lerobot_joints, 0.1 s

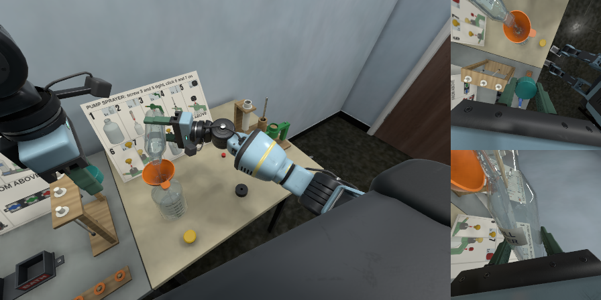R joints 57 19 -38 79 -68 30 -167, 627 -14 1008, 48 88 3, -9 1 100, 55. L joints 150 25 -120 111 122 -69 173, 414 101 1108, 2 -2 -100, -97 -23 -1, 37. Torso joints 468. Base. Head -24 47. Camera 146 -32 1386, 62 -28 -74, -41 -91 0
{"right_j1.pos": 56.5, "right_j2.pos": 18.9, "right_j3.pos": -38.4, "right_j4.pos": 79.4, "right_j5.pos": -68.0, "right_j6.pos": 30.5, "right_j7.pos": -167.4, "right_grip.pos": 50, "left_j1.pos": 150.1, "left_j2.pos": 25.5, "left_j3.pos": -120.1, "left_j4.pos": 111.0, "left_j5.pos": 122.5, "left_j6.pos": -69.4, "left_j7.pos": 173.3, "left_grip.pos": 34, "t1.pos": 467.8, "forward.pos": 0.0, "left.pos": 0.0, "turn_left.pos": 0.0, "pan.pos": -24.2, "tilt.pos": 47.5}

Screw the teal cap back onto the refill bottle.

{"right_j1.pos": 56.5, "right_j2.pos": 18.9, "right_j3.pos": -38.3, "right_j4.pos": 79.4, "right_j5.pos": -68.1, "right_j6.pos": 30.6, "right_j7.pos": -167.8, "right_grip.pos": 41, "left_j1.pos": 150.1, "left_j2.pos": 25.5, "left_j3.pos": -120.0, "left_j4.pos": 111.0, "left_j5.pos": 122.5, "left_j6.pos": -69.4, "left_j7.pos": 173.3, "left_grip.pos": 0, "t1.pos": 467.9, "forward.pos": 0.0, "left.pos": 0.0, "turn_left.pos": 0.0, "pan.pos": -24.1, "tilt.pos": 47.5}
